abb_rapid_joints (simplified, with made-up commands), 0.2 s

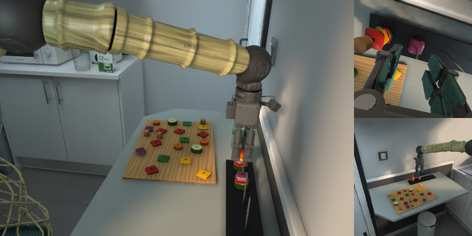R joints 115 36 39 56 -51 -74 28, 946 -487 131, 0 1 -100, -37 -93 -1, 46. Torso joints 685. Camera 637 -1072 525, 20 88 -43, 98 -22 1
MoveAbsJ [115.0,35.8,38.5,56.3,-51.4,-74.1,27.5], v10, fine, tool0;
g_MoveTo 46.3;
Set_torso [685.5];

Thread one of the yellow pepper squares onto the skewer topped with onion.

MoveAbsJ [118.8,36.7,36.1,63.7,-51.6,-72.0,36.5], v200, fine, tool0;
